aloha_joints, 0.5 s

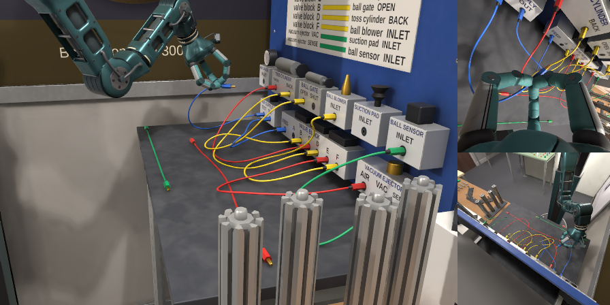R joints -36 24 108 3 -95 116, 521 232 161, 52 -28 -81, -8 -96 28, 0, tips 0 -9 137, 5 3 134, -9 5 138. Torso joints 682. Base. Camera 239 -895 375, 25 91 -34, 97 -26 1
[-0.631, 0.420, 1.878, 0.055, -1.653, 2.030, 0.00, 0.000, -0.009, 0.137, 0.005, 0.003, 0.134, -0.009, 0.005, 0.138, 0.682, 0.000, 0.000, 0.000]

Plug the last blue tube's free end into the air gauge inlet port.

[-0.612, 0.589, 1.540, 0.265, -1.536, 1.676, 0.08, 0.000, 0.009, 0.121, -0.014, -0.008, 0.114, 0.015, -0.009, 0.113, 0.682, 0.000, 0.000, -0.001]
